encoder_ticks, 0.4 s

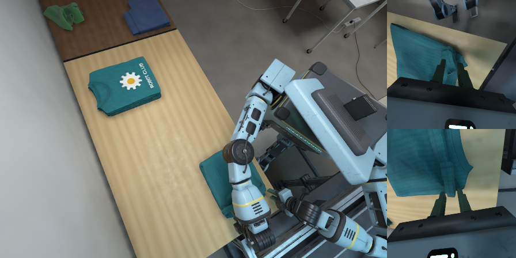R joints 117 -5 -99 52 93 -100 83, 557 -6 91, -13 -26 -96, 41 86 -29, 28. L joints 118 43 -99 125 98 -65 54, 367 93 92, -15 -33 -93, 40 84 -36, 28. Torso joints 399. Base. Camera 665 -307 1005, -33 -11 -94, -60 79 12
3381,1989,925,2644,3111,912,2989,28,3394,2540,916,3474,3159,1309,2657,28,399,0,0,2048

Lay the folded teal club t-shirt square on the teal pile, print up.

3411,2063,985,2756,3117,962,3030,28,3481,2494,925,3486,3168,1197,2734,28,399,0,0,2048
